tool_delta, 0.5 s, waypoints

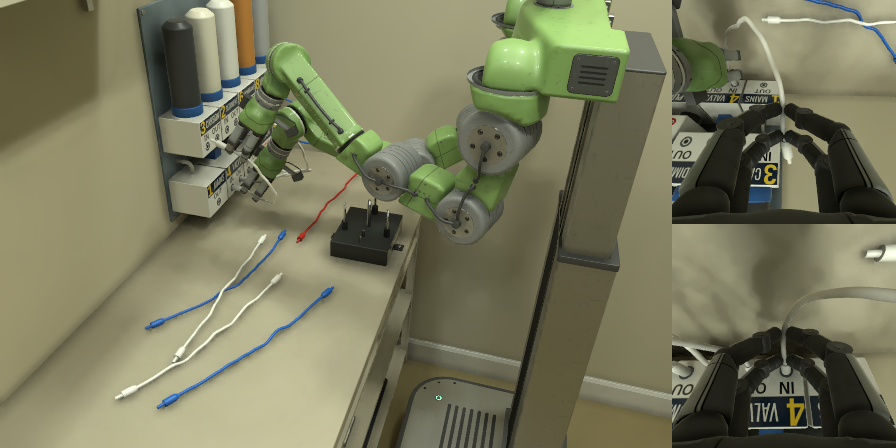R -211 795 1409, -48 87 15, -30 0 -95, 3, tips 18 -10 146, 18 10 147, -18 10 147, -18 -9 146. L -213 611 1266, -48 87 15, -30 0 -95, 1, tips 18 7 146, 18 -10 147, -18 -7 147, -18 8 147. Base. Camera 1691, 0 54 84, 100 -1 0

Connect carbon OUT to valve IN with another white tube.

R500499495500500500508t500496500i500504500m500504500r500494500 L501497501500500500499t501462470i500553452m500551451r500448451 B500500500
